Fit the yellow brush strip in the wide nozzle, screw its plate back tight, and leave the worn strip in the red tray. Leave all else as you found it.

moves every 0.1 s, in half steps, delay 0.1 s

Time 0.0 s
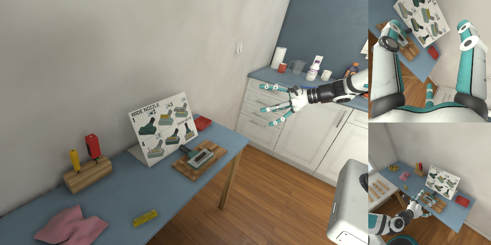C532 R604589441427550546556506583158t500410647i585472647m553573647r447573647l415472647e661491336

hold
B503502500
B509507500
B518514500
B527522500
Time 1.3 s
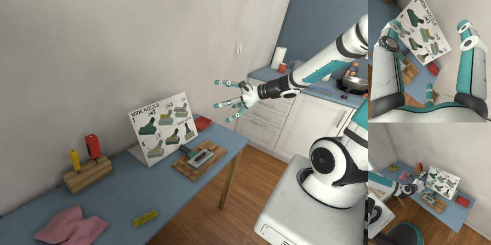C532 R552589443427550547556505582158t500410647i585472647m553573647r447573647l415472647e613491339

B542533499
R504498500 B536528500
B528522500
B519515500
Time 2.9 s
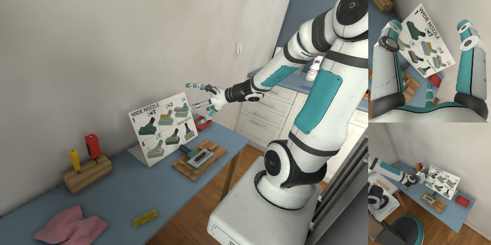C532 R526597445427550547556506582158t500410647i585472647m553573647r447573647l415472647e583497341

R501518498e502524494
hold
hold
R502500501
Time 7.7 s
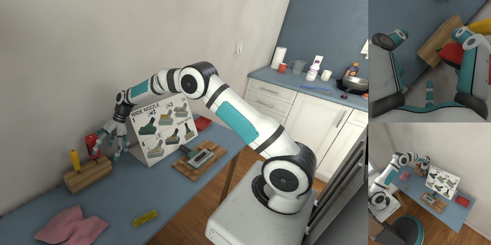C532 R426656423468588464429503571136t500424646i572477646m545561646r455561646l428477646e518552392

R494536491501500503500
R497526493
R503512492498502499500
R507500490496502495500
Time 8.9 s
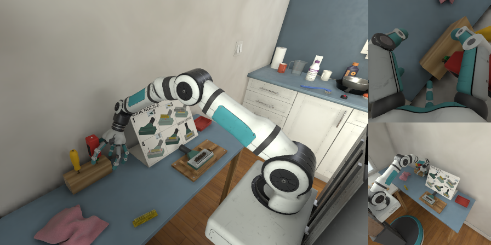C532 R426664418472587459432512573139t500424646i572477646m546566646r455561646l428477646e516557392

R499494509506498506500m497491502
R497486519511496512500m498495501
R503470525511496512500
R510452528507496507500t500502500i497501500r502498500l503501500
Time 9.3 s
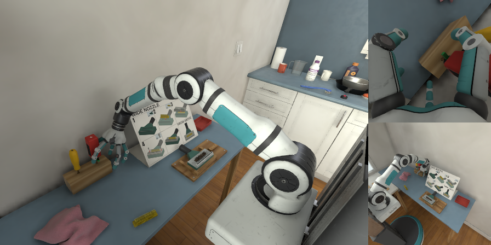C532 R426663420469587462431507572133t500424646i572477646m543558647r455561646l428477646e516555392

R518434528t500505500i494502500m498498499r504495500l506502500
R523422527503500499500t500508500i491503500m496496499r505493500l509503500
R518406516512500496500t500510500i490503500m494494499r506491500l510503500
R508396503524500492500t500509500i489503500m494492500r507491500l511503500
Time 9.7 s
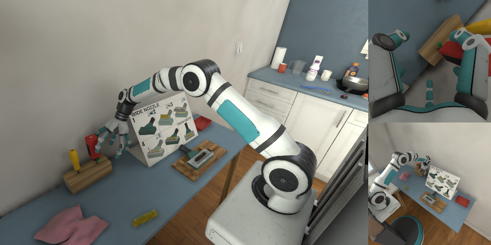C532 R429650426467588465430502571125t500429646i567479646m541555647r459557646l433479646e521548392

R492398483540498486500t500507500i489503500m493491500r507490500l511503500
R478406471552496481500t500506500i489504500m493491500r507491500l511504500
R470418466552496481500t500506500i489504500m493490500r507490500l511504500
R467434469545498482500t500507500i489504500m493490500r507490500l511504500
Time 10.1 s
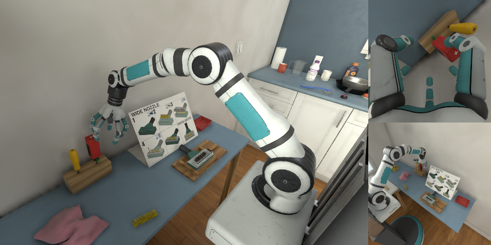C532 R428630424476596489428490569101t500439646i554482646m533546646r466546646l446482646e524534380

R465462473530500486500t500508500i489503500m493490500r507490500l511503500
R461490475514500490500t500509500i489503500m493491500r507491500l511503500
R464508479t500510500i491503500m496495500r504495500l509503500
R469514482499500494500t500511500i496501500m497496500r503496500l504501500
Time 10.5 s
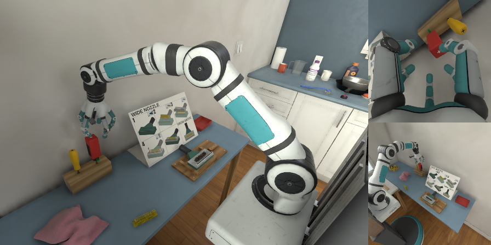C532 R420621418486598511426482565076t500448646i541486646m525535646r475535646l459486646e520534372

R482508488t500511500i497501500m498497500r502497500l503501500
Rt500502499i495502499m497496499r503496499l505502499
R503496499t500509497i483506495m490486495r510486495l517506495
Rt500502500i499500500m500500501r500499500l501500500
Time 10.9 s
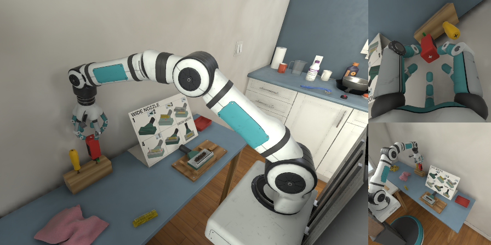C532 R415624416489599511426484565061t500460646i536488646m522530646r478531646l464488646e515540372

Rm502503501
Rt500500501i503499501m501502501r499502501l497499501
R502500501t500499501i506498501m503505501r497505501l494498501
R497508505497500498500
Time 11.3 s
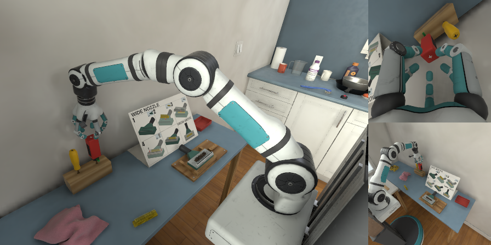C532 R415624416488599511426484565056t500462646i533489646m520528646r479528646l467489646e515540372

R493516507494500494500
R496516507
hold
hold
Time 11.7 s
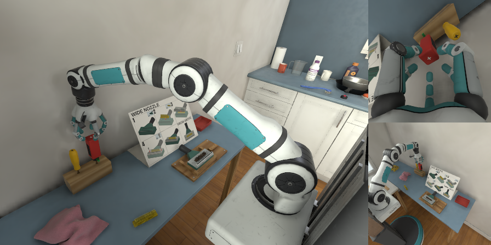C532 R414627417491599508425488565061t500461647i536488646m522531647r478531646l464488646e512545373

hold
R503514499
R502532501498500499500t500502500i499500501m499498500r500499501l501500501
R502548501496500495500i498501500m498497499r501498500l502501500
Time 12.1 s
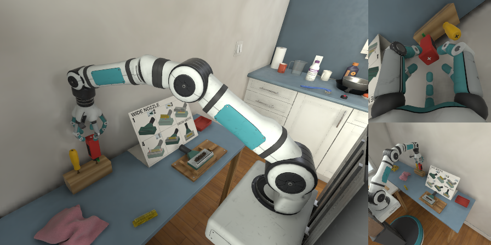C532 R414628417491599508425488565062t500461647i537488646m522532647r477531646l463488646e512545373

R502554501496500495500t500507498i492503498m494492497r505493498l508503498
R502558501496500495500t500501500i499501500m499499500r501499500l501501500
R502556501495500497500t500501500i500500501m500500501r500500501l500500501
R502552501495500497500t500500501i499500500m500500501r500499500l501500500
